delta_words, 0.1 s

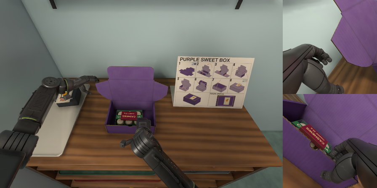R -4 591 333, 0 96 27, 0 -27 96, 20, tips 13 24 105, 18 56 105, 3 56 105, -11 56 102, -24 57 91. L -259 508 534, 45 85 26, -58 50 -64, 58, tips 12 -5 104, 17 -74 105, 4 -76 105, -11 -74 102, -23 -74 92. Base. Camera 1497, 0 72 69, 100 0 0

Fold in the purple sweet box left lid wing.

R right 0 close 8t500505500i500497500m500495500r500495500l500495500 L right 7 tipaway 0 close 21t500487500i500512500m500512500r500512500l500511500 B500500500
